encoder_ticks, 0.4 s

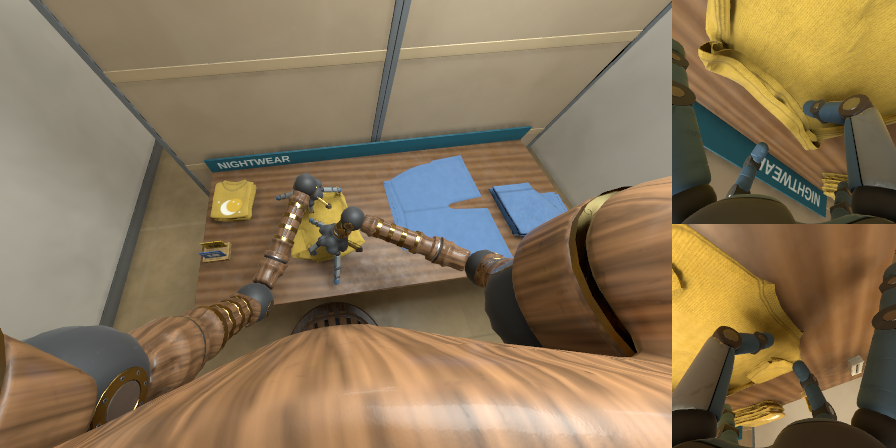R joints 71 36 -122 111 44 -69 -50, 436 -5 54, 0 42 -91, -26 88 41, 46, tips 0 -33 179, 146 0 157, 0 33 179, -144 0 159. L joints -8 13 -20 86 -8 -74 28, 723 16 70, 47 0 -88, -88 0 -47, 79, tips 0 50 179, 146 0 158, 0 -49 179, -146 0 157. Torso joints 546. Base. Camera 98 -12 970, 44 -7 -89, -16 -99 0
2852,2455,655,3313,2544,1259,1477,46,0,-33,179,146,0,157,0,33,179,-144,0,159,1959,2201,1823,3031,1952,1205,2371,79,0,50,179,146,0,158,0,-49,179,-146,0,157,546,0,0,2048

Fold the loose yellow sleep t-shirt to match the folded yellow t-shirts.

2853,2451,646,3295,2539,1275,1470,46,0,-33,179,146,0,157,0,32,179,-146,0,157,1959,2198,1823,3007,1950,1233,2374,80,0,50,179,145,0,157,0,-49,179,-146,0,157,546,0,0,2048
